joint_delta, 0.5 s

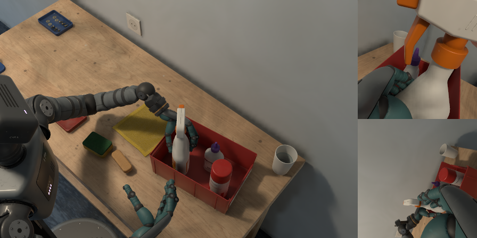R joints 41 27 11 114 -84 87 -87, 410 -101 362, -21 97 14, 88 25 -40, 96, tips 15 -12 123, 21 106 124, 4 106 125, -13 107 122, -28 104 102. L joints 26 38 -6 106 69 -68 41, 503 144 131, 4 -76 -65, -100 -5 0, 50, tips 15 -10 125, 21 -74 125, 4 -76 125, -13 -77 122, -27 -83 109. Torso joints 714. Camera 463 -510 1227, 3 58 -82, 100 -5 0

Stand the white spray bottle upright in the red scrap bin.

R499500500500500500500500 L467492498485496532468487t501495500i500502499m500501500r500501500l500501500
